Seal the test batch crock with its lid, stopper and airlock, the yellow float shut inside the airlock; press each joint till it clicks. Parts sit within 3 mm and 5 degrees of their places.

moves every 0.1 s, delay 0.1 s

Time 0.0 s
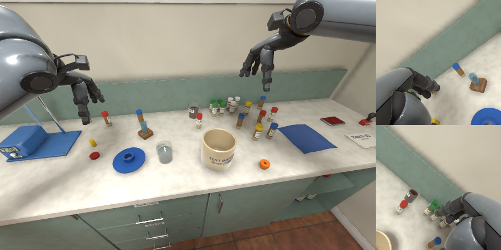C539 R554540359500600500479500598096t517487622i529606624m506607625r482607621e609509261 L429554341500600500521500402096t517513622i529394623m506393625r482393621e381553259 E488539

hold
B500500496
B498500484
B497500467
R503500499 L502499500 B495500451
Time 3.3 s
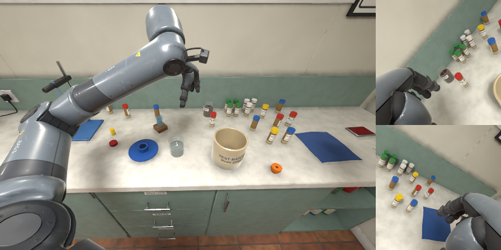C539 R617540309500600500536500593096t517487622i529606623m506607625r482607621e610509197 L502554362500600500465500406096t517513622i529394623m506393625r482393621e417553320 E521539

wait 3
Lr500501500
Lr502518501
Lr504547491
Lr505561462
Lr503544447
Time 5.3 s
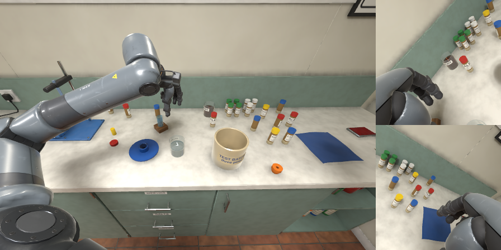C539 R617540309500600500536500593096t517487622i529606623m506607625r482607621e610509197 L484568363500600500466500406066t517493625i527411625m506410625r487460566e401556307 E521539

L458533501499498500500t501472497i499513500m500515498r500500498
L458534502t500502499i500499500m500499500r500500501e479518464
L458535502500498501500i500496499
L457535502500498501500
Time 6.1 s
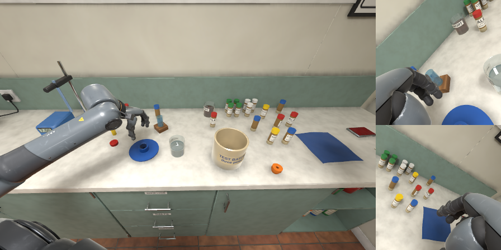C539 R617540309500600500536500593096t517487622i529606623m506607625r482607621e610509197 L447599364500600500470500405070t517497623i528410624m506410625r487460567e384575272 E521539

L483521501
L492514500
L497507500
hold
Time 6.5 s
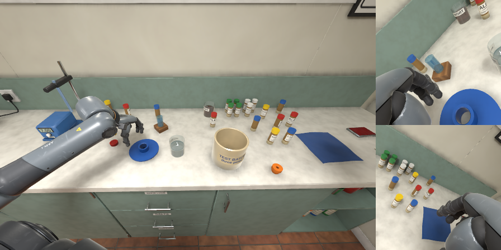C539 R617540309500600500536500593096t517487622i529606623m506607625r482607621e610509197 L442605364500600500470500405070t517497623i528410625m506410625r487460567e384577268 E521539

hold
L502502501
L503506502
L505511504
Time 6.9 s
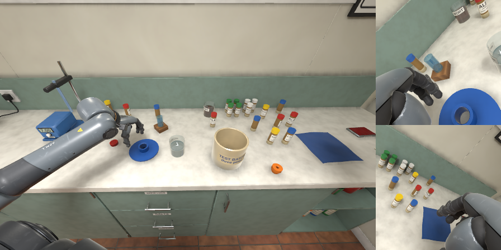C539 R617540309500600500536500593096t517487622i529606623m506607625r482607621e610509197 L442607365500600500470500405070t517497623i528410625m506410625r487460567e384578269 E521539

L507517506
L509521508
L509524508
L507523506500500499500
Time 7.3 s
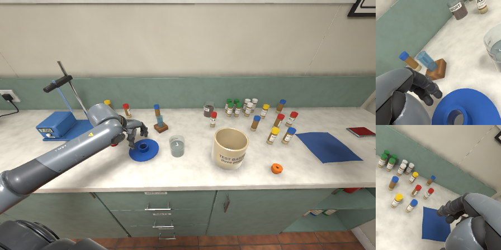C539 R617540309500600500536500593096t517487622i529606623m506607625r482607621e610509197 L446615368499600500470500405070t517497623i528410625m506410625r487460567e386579272 E521539

L504521503
L502519501
L501518500t500496500i500504500m500503500
L500514500t500491500i499509500m500508500
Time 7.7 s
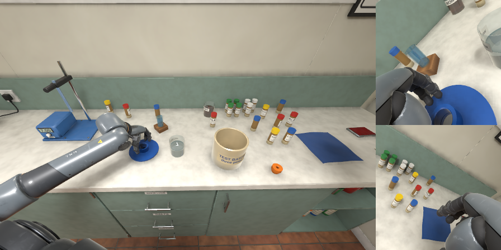C539 R617540309500600500536500593096t517487622i529606623m506607625r482607621e610509197 L447623369500600500470500405070t517496623i527410625m506410625r487460567e387582272 E521539

L500509500t500487500i499513500m500512500
Lt500488500i499512500m500512500
Lt500489500i499512500m500512500
Lt500490500i499511500m500512500
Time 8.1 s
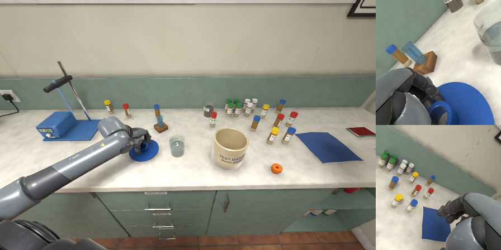C539 R617540309500600500536500593096t517487622i529606623m506607625r482607621e610509197 L447626369500600500470500405046t516486624i526424625m506423625r487460567e387584272 E521539

L499504500t500490500i500499500m500502500
Lt501496499i500503499m500502499r500500499
Lt502484497i499508498m500507497r500500497
L499504500t502475494i499515497m500513496
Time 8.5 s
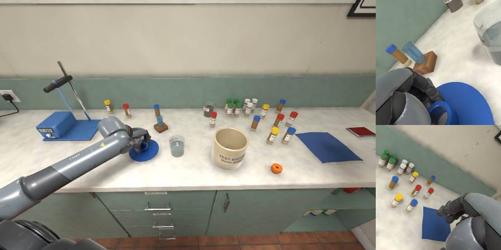C539 R617540309500600500536500593096t517487622i529606623m506607625r482607621e610509197 L447626369500600500470500405042t516484624i526426625m506426625r487460567e387584272 E521539

Lt503472493i499516496m500514495r500500497
Lt503471492i499517496m500515495r500500497
Lr500500497
L499502500t503471493r500500497
L499498500r500500497
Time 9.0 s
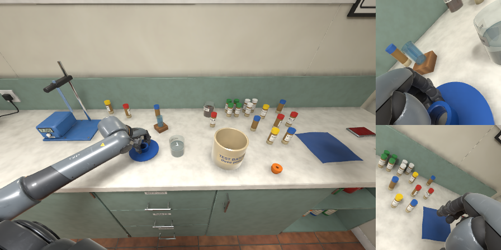C539 R617540309500600500536500593096t517487622i529606623m506607625r482607621e610509197 L447626369500600500470500405039t516483623i526427625m506428624r487460561e387584272 E521539

L499492500
L500478500m500514496r500499498
L503466499500502500500e495483507
L509457499500505500500e496481511
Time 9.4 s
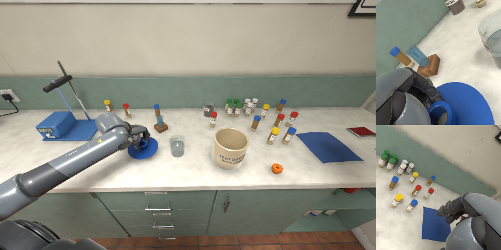C539 R617540309500600500536500593096t517487622i529606623m506607625r482607621e610509197 L448618368500600500469500405039t516483623i526427625m506428624r487459558e386580273 E521539

L515453499500506500500r500499499
L523453499500507500500
L530457499500508501500
L536462499500509500500r500499499
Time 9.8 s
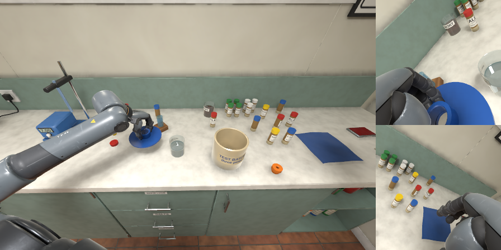C539 R617540309500600500536500593096t517487622i529606623m506607625r482607621e610509197 L455600368500600500461500408039t516483623i526427625m506428625r487458557e386574278 E521539

L541467498500510500500
L545473497500510500500
L548478497500510500500
L550482498500510499500
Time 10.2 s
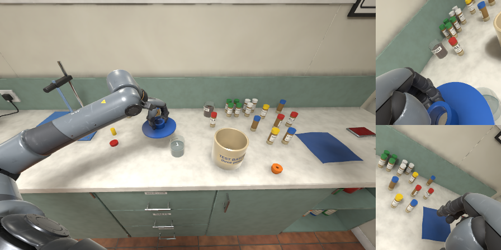C539 R617540309500600500536500593096t517487622i529606623m506607625r482607621e610509197 L474587367499600500448499415039t516483623i526427625m506428625r486457557e391567292 E521539

L552485498500511499500
L553489497500511499500
L553492497500510499500
L553496497501509499500
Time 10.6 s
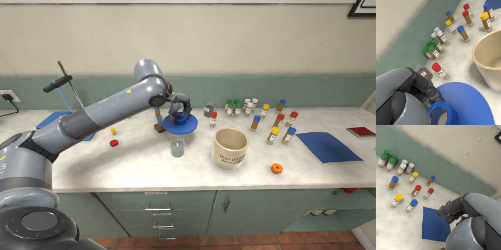C539 R617540309500600500536500593096t517487622i529606623m506607625r482607621e610509197 L499581366499600499433499425039t516483623i526427625m506428625r486457557e408567311 E521539

L553498497501509499500
L552501497500508499500
L551504497500507499500
L544506497501506499500
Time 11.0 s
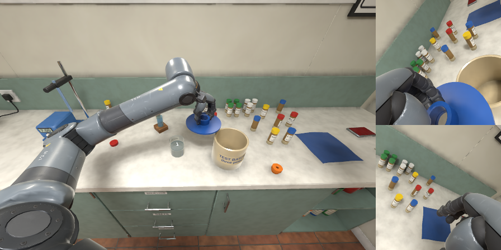C539 R617540309500600500536500593096t517487622i529606623m506607625r482607621e610509197 L522582365500600499425499434039t516483623i526427625m506428625r486457557e425570321 E521539

L536507498501504499500
L524506498500502499500
L513504499500501500500
L505502500
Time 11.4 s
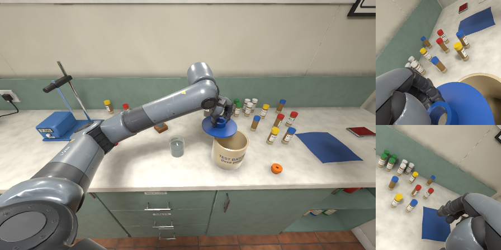C539 R617540309500600500536500593096t517487622i529606623m506607625r482607621e610509197 L534584364499600500422499437039t516483623i526427625m506428625r486457557e435571324 E521539

hold
hold
hold
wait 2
L502500498
